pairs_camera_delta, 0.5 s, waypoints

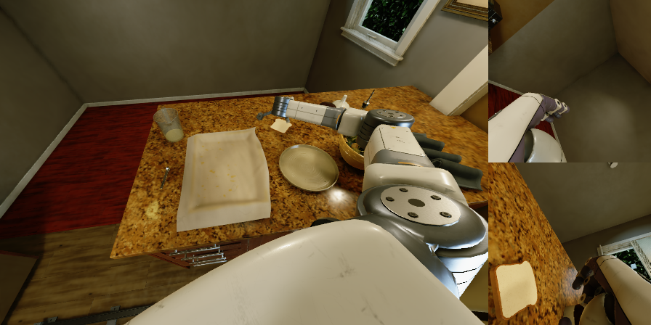R 218 -242 830, 48 32 81, -7 -91 40, 25, tips 16 20 106, 16 75 107, 6 43 74, -10 40 66, -21 39 59. L -537 46 82, 13 -81 57, 99 8 -10, 96, tips 15 12 123, 21 -106 124, 4 -106 125, -13 -107 122, -28 -104 102. Base. Head -28 52. Camera 1561, 0 -61 -79

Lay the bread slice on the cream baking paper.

R: position x=+7 y=+66 z=+110 rotation rx=+0.1 ry=-0.4 rz=-0.3 grip=-1 thumb thumb_x=-1 thumb_y=-1 thumb_z=+0 index index_x=+0 index_y=+0 index_z=+0 middle middle_x=+0 middle_y=+0 middle_z=+1 ring ring_x=+0 ring_y=+0 ring_z=+0 little little_x=+0 little_y=+0 little_z=+0 | L: position x=+0 y=+0 z=+0 | base forward=+0 left=+0 turn_left=+0.0 | head pan=+0.1 tilt=+0.0
